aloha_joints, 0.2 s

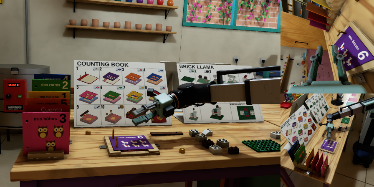R joints 52 79 109 105 75 -67 153, 664 -460 960, 91 27 -31, -16 -46 -87, 26. Torso joints 666. Camera 870 413 1202, -23 -96 -17, -97 23 5
[0.909, 1.383, 0.109, 0.105, 1.304, -1.166, 2.666, 0.27, 0.666]

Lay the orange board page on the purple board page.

[0.865, 1.404, 0.114, 0.110, 1.270, -1.085, 2.504, 0.27, 0.666]
